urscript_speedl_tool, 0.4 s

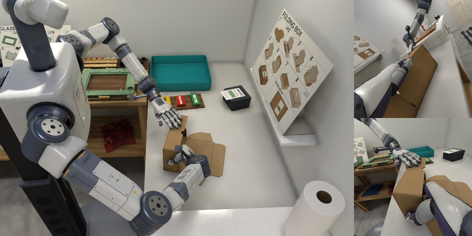R -17 977 787, -67 71 21, 30 0 95, 26, tips 15 23 125, 24 64 125, 6 64 125, -10 40 66, -21 39 59. L -48 966 968, 25 90 -35, -50 43 75, 29, tips 56 -104 74, 27 -143 97, 4 -153 102, -18 -145 97, -40 -123 85. Base. Camera 1854, 1 68 73, 100 -1 0

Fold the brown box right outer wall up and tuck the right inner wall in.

speedl(in_tool([-0.001, -0.006, -0.002, 0.05, 0.00, -0.03]), a=5) # right
rq_move(212) # right
set_thumb([0.000, 0.000, 0.000]) # right
set_index([0.000, -0.019, 0.000]) # right
set_middle([0.000, -0.016, 0.000]) # right
set_ring([0.000, 0.000, 0.000]) # right
set_little([0.000, 0.000, 0.000]) # right
speedl(in_tool([0.000, 0.000, 0.000, 0.00, 0.00, 0.00]), a=5) # left
rq_move(217) # left
set_thumb([0.000, 0.000, 0.000]) # left
set_index([0.000, 0.000, 0.000]) # left
set_middle([0.001, -0.003, 0.000]) # left
set_ring([0.000, 0.000, 0.000]) # left
set_little([0.000, 0.000, 0.000]) # left
set_base([0.000, 0.000, 0.000])
